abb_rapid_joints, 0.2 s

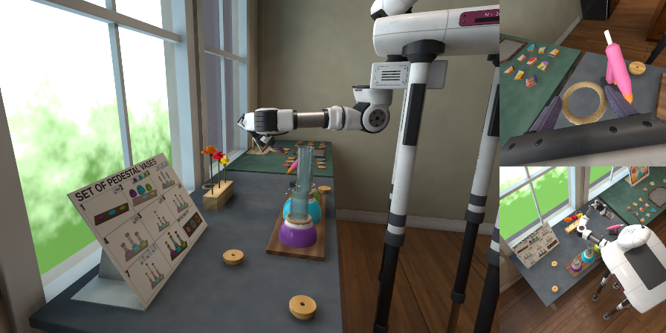R joints -33 89 96 89 -139 -75 -94, 671 -244 961, -52 -57 -64, -74 68 -1, 80. Torso joints 677. Base. Camera 164 1130 1255, 42 -87 -26, -90 -44 0
MoveAbsJ [-32.6,88.6,96.4,89.4,-139.2,-74.6,-93.9], vmax, fine, tool0;
g_MoveTo 79.8;
Set_torso [677.2];
Set_base [0.0,0.0,0.0];

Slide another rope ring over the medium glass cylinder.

MoveAbsJ [-38.0,92.8,94.8,98.0,-140.0,-81.6,-90.5], vmax, fine, tool0;
g_MoveTo 70.1;
Set_torso [676.1];
